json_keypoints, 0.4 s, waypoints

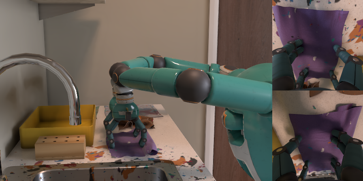R 555 -59 17, -5 1 -100, -100 -1 5, 81, tips 0 -53 145, 12 45 146, -12 45 146. L 549 55 18, -5 0 -100, 100 -1 -5, 84, tips 0 53 145, 12 -48 146, -12 -47 146. Base. Camera 637 1159 412, -11 -98 -18, -99 11 -1
{"right": {"points": [561.0, -60.3, 137.3, 605.8, -59.0, 15.1, 505.1, -59.8, 19.8], "thumb": [0.0, -52.6, 145.1], "index": [11.5, 45.3, 146.3], "middle": [-11.5, 45.2, 146.2]}, "left": {"points": [554.1, 54.7, 138.0, 600.3, 54.3, 15.7, 496.8, 55.1, 20.5], "thumb": [0.0, 53.4, 145.3], "index": [11.5, -47.9, 146.4], "middle": [-11.5, -46.7, 146.3]}, "base": [0.0, 0.0, 0.000]}

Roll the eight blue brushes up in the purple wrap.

{"right": {"points": [565.2, -60.6, 135.4, 612.6, -59.4, 12.3, 503.6, -60.1, 18.8], "thumb": [0.0, -56.6, 145.2], "index": [11.5, 50.2, 146.3], "middle": [-11.5, 49.9, 146.2]}, "left": {"points": [557.8, 55.3, 135.8, 607.5, 55.0, 12.7, 493.8, 55.7, 19.4], "thumb": [0.0, 57.1, 145.2], "index": [11.5, -51.3, 146.4], "middle": [-11.5, -55.5, 146.4]}, "base": [-0.1, 0.2, 0.000]}
